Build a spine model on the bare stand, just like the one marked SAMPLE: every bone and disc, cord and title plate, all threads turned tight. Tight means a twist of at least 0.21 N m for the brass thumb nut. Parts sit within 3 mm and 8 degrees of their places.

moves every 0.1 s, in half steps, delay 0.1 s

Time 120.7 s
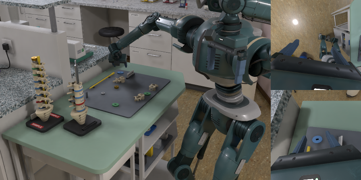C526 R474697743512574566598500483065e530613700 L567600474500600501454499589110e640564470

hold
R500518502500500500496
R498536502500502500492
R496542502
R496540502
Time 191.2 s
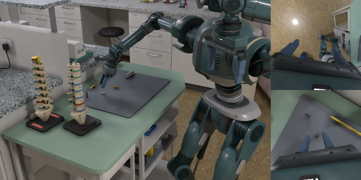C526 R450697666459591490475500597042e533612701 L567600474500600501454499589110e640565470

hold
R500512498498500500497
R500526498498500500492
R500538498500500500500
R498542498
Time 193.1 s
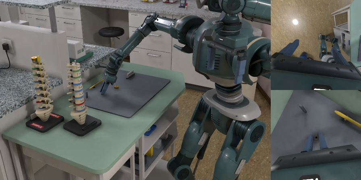C526 R450708665459591489475500597020e527613698 L567600473500600501454499589110e640565470

R500460496500498500500
R498438482500494500500
R494422465500490500500
R490410444500486500500
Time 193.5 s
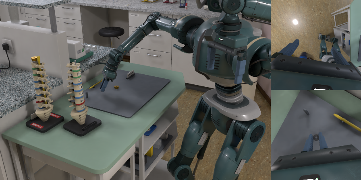C526 R450701664459591489473500596020e530612700 L567600474500600501454499589110e640565470

R490404430500482500500
R489400422500478500500
R489398422500478500500
R487398422500478500500
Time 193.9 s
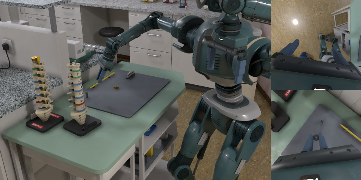C526 R448680650461591484461500592020e530611700 L567600473500600501454499589110e640565470

R487400420500478500500
R488402418500478500500
R488404416500478500500e446480465 Le502500500
R486412412500480500500
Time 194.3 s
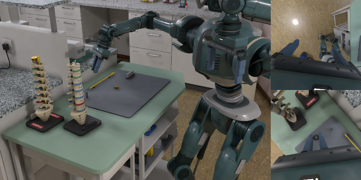C526 R446659633464591477447500585020e522610696 L567600474500600501454499589110e640565470

R485414408500480500500
R485422402500478500500
R486426400500478500500
R486430400500480500500
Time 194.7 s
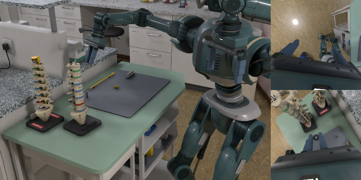C526 R443640613468591472434500575020e509604685 L567600474500600501454499589110e640565470

R485432402500480500500e450458426
R488444416500482500500e462464433
R490454432500486502500e472472444
R493470455498492502500e482482462
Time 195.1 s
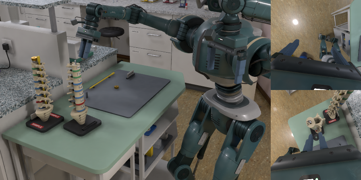C526 R440626592473591468424500565020e498595669 L567600473500600501454499589110e640564470

R495480473498494500500
R497492490
hold
R500500500
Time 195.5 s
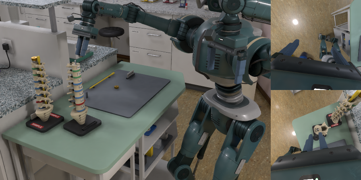C526 R439622585475591466420500561020e495593663 L567600473500600501454499589110e640565470

hold
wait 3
R487502490
R474502483
R472504481
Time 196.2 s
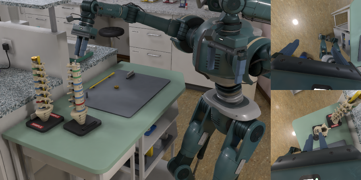C526 R437622584475591466421500561020e495593662 L567600474500600501454499589110e640565470

R478506485
R487508492
R494510497
R500512500
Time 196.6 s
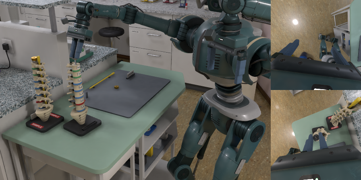C526 R433623582475591466421501561020e493593657 L567600473500600501454499589110e640565470

R500512500
R500508500
hold
hold
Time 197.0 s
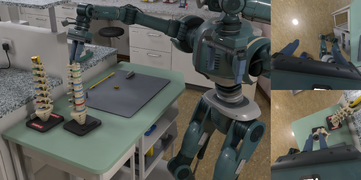C526 R433625581475591466421500561020e493594658 L567600474500600501454499589110e640565470

hold
R500510500
R500522500
R500522500
R500514500
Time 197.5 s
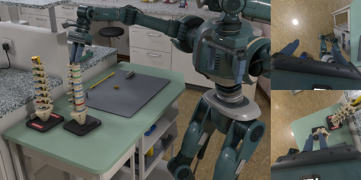C526 R433628582475591466421500561020e493594658 L567600473500600501454499589110e640565470

R500506500
hold
hold
R500502500500500500515
hold
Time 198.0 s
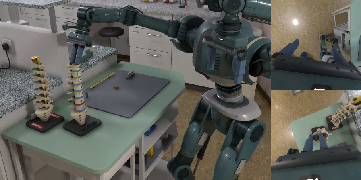C526 R433629582474591466421500561020e493595659 L567600473500600501454499589110e640565470

hold
hold
R500496500
R500478500
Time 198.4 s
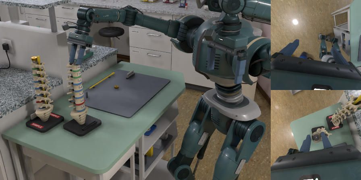C526 R433630582474591466421500561035e493595659 L567600473500600501454499589110e640565470

R502460500
R505456509502500500500
R507468523504502498500
R516502550504502496500
